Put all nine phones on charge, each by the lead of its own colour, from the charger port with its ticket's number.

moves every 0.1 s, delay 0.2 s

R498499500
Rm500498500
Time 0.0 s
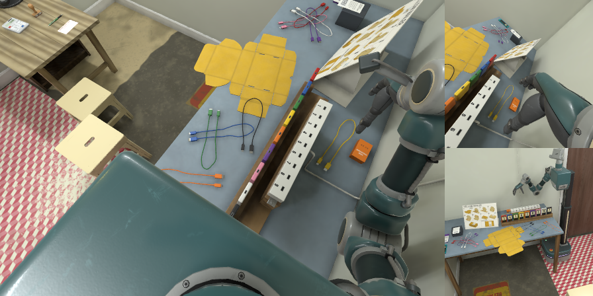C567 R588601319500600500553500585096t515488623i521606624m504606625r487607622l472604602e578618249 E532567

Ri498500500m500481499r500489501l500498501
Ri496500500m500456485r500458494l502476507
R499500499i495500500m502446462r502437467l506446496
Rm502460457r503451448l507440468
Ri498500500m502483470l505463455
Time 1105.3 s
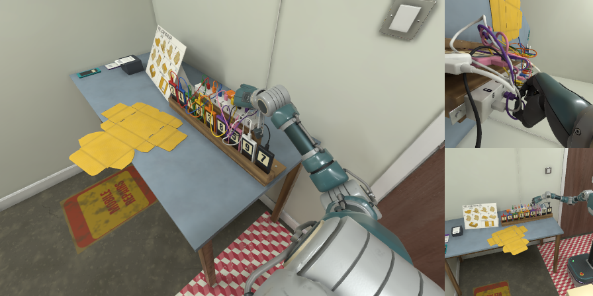C546 R525610418530559575407500537000t517538607i519555609m506544574r491541566l479539559e575608310 E459546

Rt501505499
Ri500499499
Rt501501499i500498499
Rt501507495i501492495m500500498r500500499l500500499
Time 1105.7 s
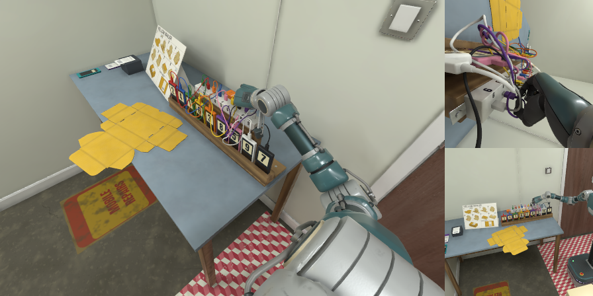C546 R525610418530559575407500537000t517541607i519557609m506544574r491541566l479539559e575608310 E459546

Rt503513491i503486492m500500497r499500497l501500497
Rt503517488i504483489m500500497
Rt503514491i503486492m500500497r500500497l501501497
R500500498t502511493i502490494m500500497r500500497
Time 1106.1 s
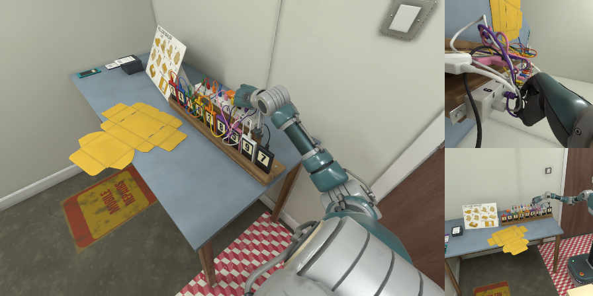C546 R525610418530559575407500537000t518542606i519554607m507544572r490540564l479539557e575608310 E459546

Rt501512492i502489494m500500497l500500498
Rm500500497r500500497l500500498
Rt501513491i502488493m500500497l500500498
Rm500500497r500501497l500501498
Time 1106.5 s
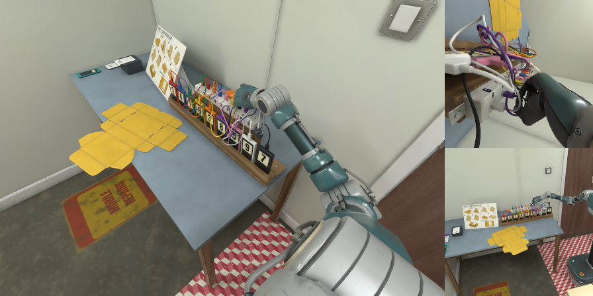C546 R525609418530558576407500537000t519544605i520553606m507544568r490540561l479539555e575608310 E459546

hold
R500500498t501508494i502492495m500500501r500500501l500500501
Rt500498498i500501499m500498504r500500504l501498503
R500499499t499490501i499507501m500500507r500499504l500499506
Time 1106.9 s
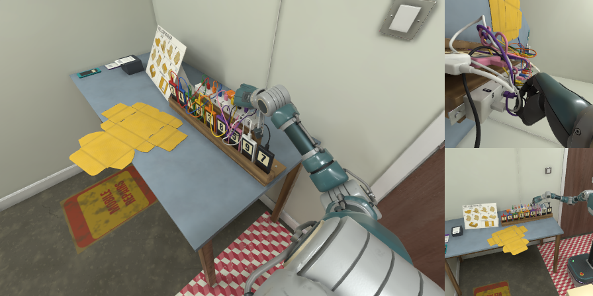C546 R525610418530559575407500537000t518544605i519553606m507544565r490541558l478540553e575608310 E459546

Rt499489502i498509502r500500506e497503500
Rt499490502i499507502m500501504
Ri500503501r500500502l501500502
Rt500496500i500500501m499500502r500500501
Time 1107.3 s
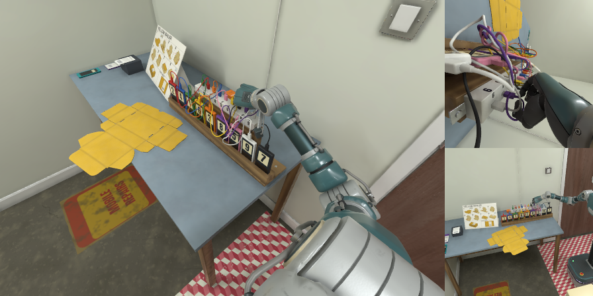C546 R525610418530559575407500537004t517533606i518561608m507544572r490540565l478539558e574609310 E459546

R500499498i500499500r500500501
R500500498501502500500m500500501
R499503497502504499500t500500501
R498503497503505499500
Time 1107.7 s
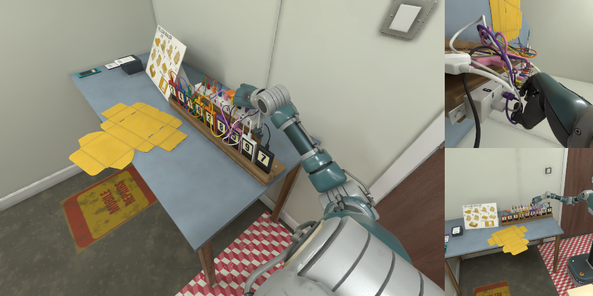C546 R525609418531558575407500538007t518530606i518561608m506543574r490540566l479539560e574609309 E459546

Rt500501500
Rt500502500
Rt500502499
hold
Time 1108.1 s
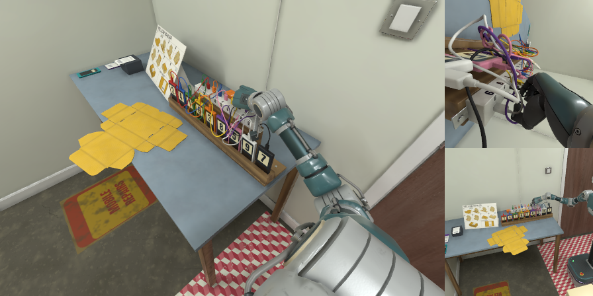C546 R525610417534556575409500542005t518532607i518561608m506543574r490540566l479539560e572612308 E459546

Rt500505500i501495500
hold
Ri500495500
Ri500495500
Rt500502500i500495500
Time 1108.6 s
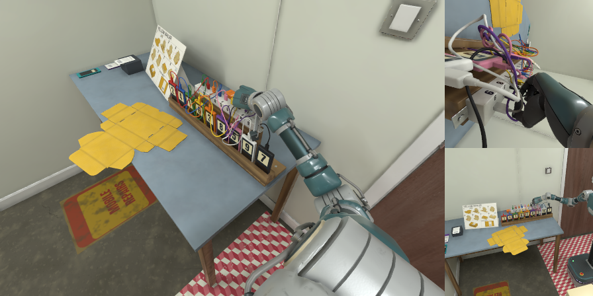C546 R525610417534556575409500542000t517536607i519557608m506543574r490540566l479539560e572611308 E459546

Rt500502499i501495499
Rt500500498i500497498
Rt501506496i502493496m500500498r500500498l500500498
Rt501511494i502489493m500500497r500500497l500500497
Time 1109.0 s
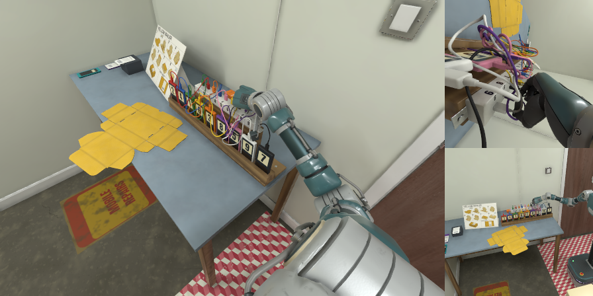C546 R525610417534556575409500541000t517536607i519553608m507543574r490540566l479539560e572611309 E459546

Rt501512494i502488493m500500497
Rt501510495i501490494m500500497r500500497l501500497
Rt501508496i501491495m500500497r500500497
Rt501507497i501493496m500500497l501501498
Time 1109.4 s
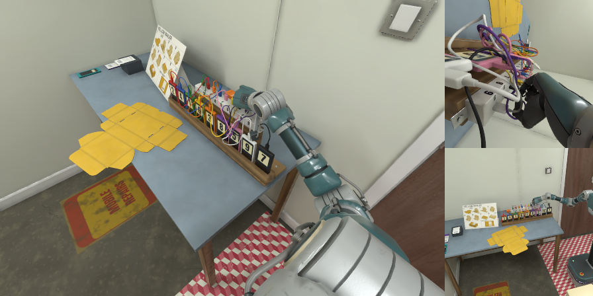C546 R525610417534556575409500541000t518537606i520552608m507544570r490540563l479539556e572611308 E459546

Rm500500497r500500497l500500498
Rm500500497l500500498
Rm500500497r500501497l500500498
R500500499499500500500t501510495i502490494m500500497l500501498
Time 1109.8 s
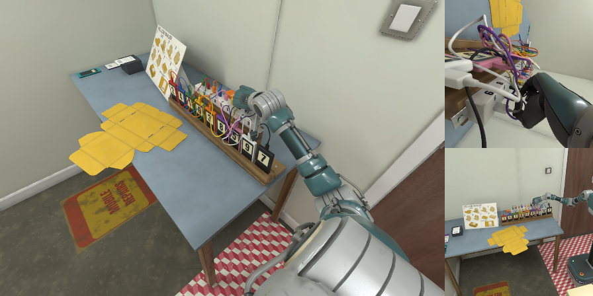C546 R525610417534556575409500542000t518537606i519552608m507544567r491540560l479539554e572611309 E459546

R499502499497499501500m500501498r499501498
R499503500496498502500m500501498r499501499l500501499
R498504500495498502500t501511494i502489493l500501499
R499505499495498502500t502513493i503488492r500501499
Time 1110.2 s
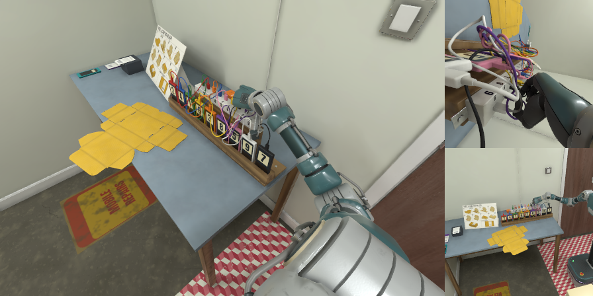C546 R525611418533558574409500541000t517537606i519552608m507544564r490541557l479540552e572611309 E459546

R499507499495498501500t502514492i503486491r500502499
R500507499495498501500t502516491i503485490l500501500
R500508499495498501500t502516490i503484489
R500507499496499501500
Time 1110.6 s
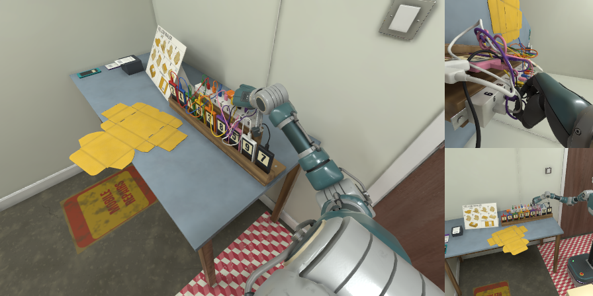C546 R524611418529564571407500538000t517538605i519552607m507545563r490543556l478541551e573608312 E459546

R500506498
Rt502516491i503484489
R500505498499500500500
hold
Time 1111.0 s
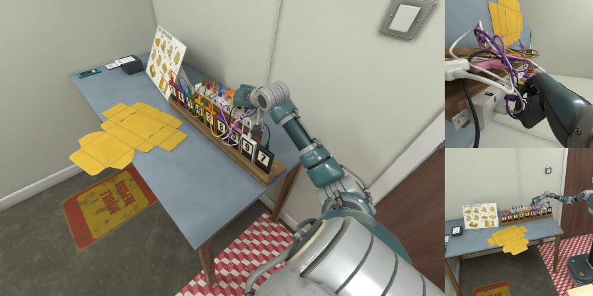C546 R524612418528567569407500537000t517538605i519552607m507545563r490543556l478542551e573607312 E459546

hold
R499503498
R499502498
R499500498t502511494i502490493m500500503r500499502l500499501
Rt501502498i500501498m500498507r500499503l501497503
R500499498t500496501i499508500m500500508r500498508l501499505
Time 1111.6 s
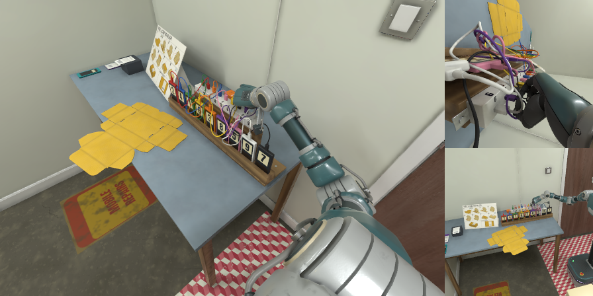C546 R524612418528567569407500537000t518538605i519552607m507545563r490543556l478542551e573607313 E459546

Rt500495501i499509500m500500505r500498507l500499504
Rt500495502i499508501
Rt500496501i499503501m499500502r500499503l500500502
Rt500497501m499500503
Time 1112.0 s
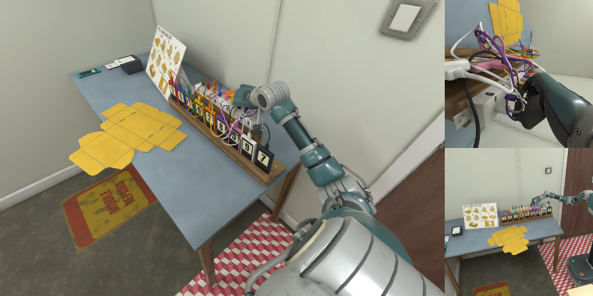C546 R524612418528567568407501537003t518534606i518561607m507544571r490540564l478540556e573607312 E459546

Ri500499500l501500502
R500498498m500500502
R499492497
R498483494l500499501
R496472490t499500500
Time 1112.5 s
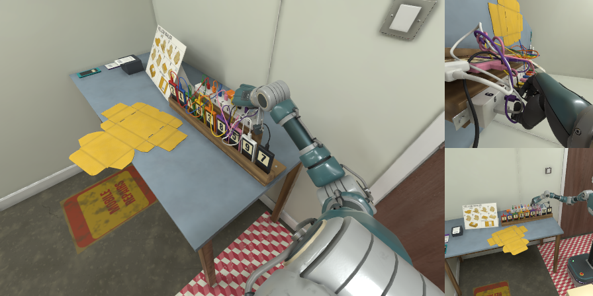C546 R524611417528567569407501537006t518532607i518562608m506543574r490540566l479540558e573607312 E459546

R493465486500503501500t499500500
R487461478499507501500
R478462471498510501500t500501500
R468466465497512501500
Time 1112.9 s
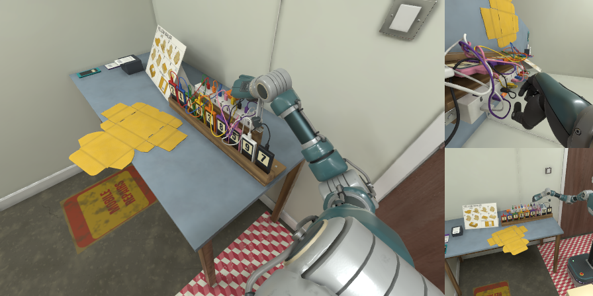C546 R521598412530568567409500541006t517532607i518562608m506544574r490540566l479539559e573603315 E459546

R462473462496514502500e472496521
R459480460496515503500e463499521
R456484459496514503500e457499521
R455489459496513503500e453501518
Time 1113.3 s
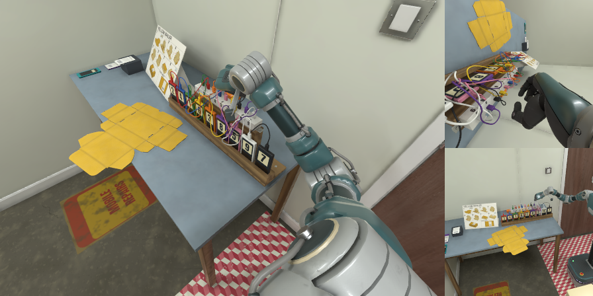C546 R507587396540572557419500558005t517533607i518562608m506544574r490540566l479539559e563602324 E459546

R455494460496512503500
R457499463497511502500
R460500467498510502500e464493511
R468500474498507502500e496465522
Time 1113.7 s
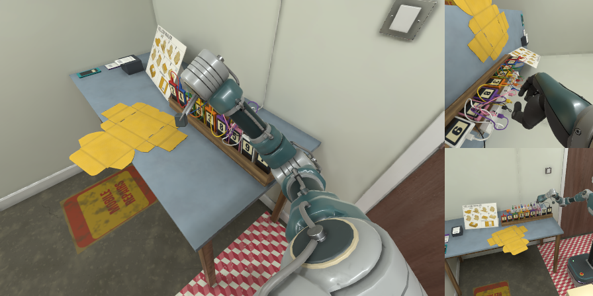C546 R492585382545576547429499570005t517533607i518562608m506544574r490540566l479539559e548602329 E459546

R478501481498505501500e517448526
R486503485498505501500e517447522
R485503485498504502500e508452517
R483502485498504501500e500458514
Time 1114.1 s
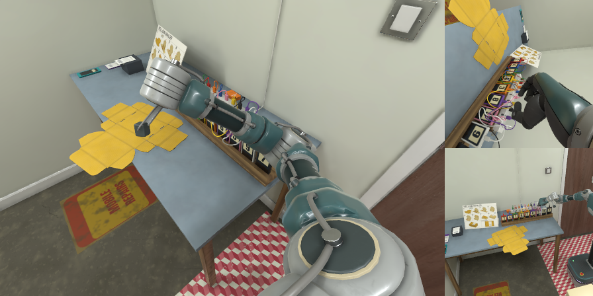C546 R479585371549578540437500578005t517533607i518562608m506544574r490540566l479539559e543585338 E459546

R488501489499503501500e498471508
hold
R500500497
R501500498
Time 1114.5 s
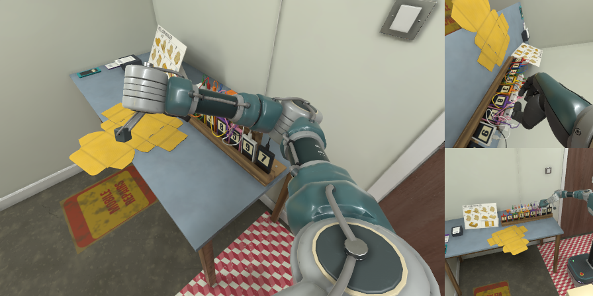C546 R475586367550578537441500580005t517533607i518562608m506544574r490540566l479539559e542574342 E459546

Rt500498500i500501500
R495508502501499498500t500493500i499507500
R488518507502497496500t500492501i499508500
R481531513504496494500
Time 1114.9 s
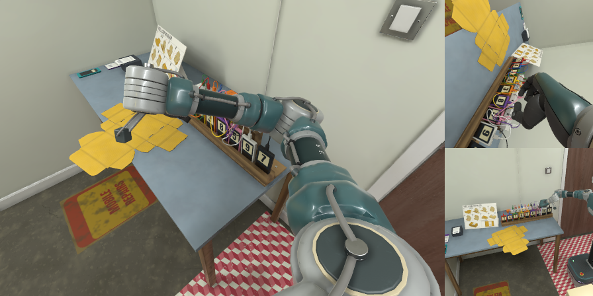C546 R474587367550578538440500580008t517530607i518564608m506544574r490540566l479539559e542574342 E459546

R476540517506495493500t500497500
R473547519507493492500t500499499
R471549520508493492500e482515497
R474545519508493493500
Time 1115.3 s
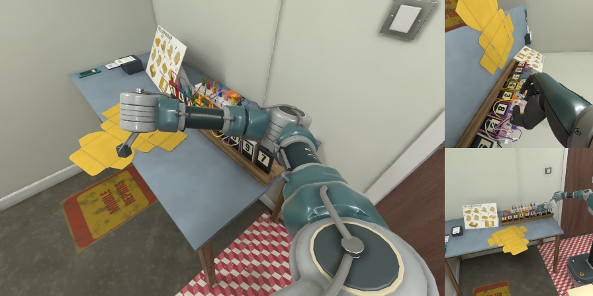C546 R465602375554570546435501576017t517524607i517570608m506544574r490540566l479539559e536579341 E459546

R477539517507494494500
R481532513505495495500
R485525510504496496500
R491515506503497498500
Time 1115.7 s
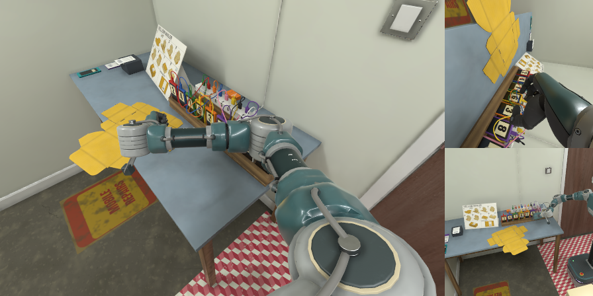C546 R456617382556561556429501571017t517524607i517570608m506544574r490540566l479539559e530583340 E459546

hold
hold
R500499498
hold
